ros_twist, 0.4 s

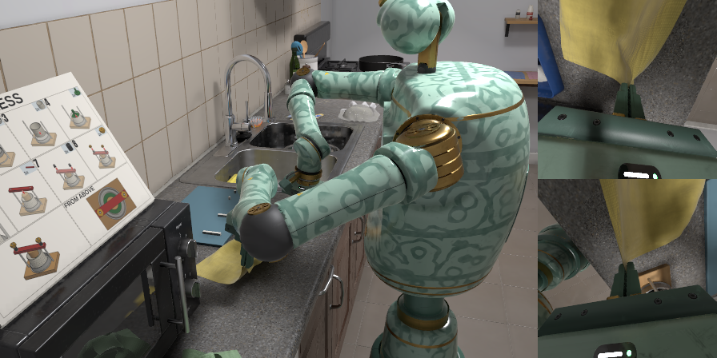R 320 -81 87, 15 -5 -99, 94 -31 16, 2. L 415 124 78, 17 -5 -98, -94 30 -18, 2. Base. Camera 128 1126 726, 20 -90 -39, -98 -21 -4

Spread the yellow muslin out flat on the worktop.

right_twist: {linear: {x: -0.079, y: 0.024, z: -0.112}, angular: {x: 0.06, y: 0.18, z: 0.00}}
right_gripper: {position: 0.000}
left_twist: {linear: {x: -0.077, y: 0.025, z: -0.099}, angular: {x: 0.08, y: 0.23, z: 0.00}}
left_gripper: {position: 0.000}
cmd_vel: {linear: {x: 0.000, y: 0.000}, angular: {z: 0.000}}
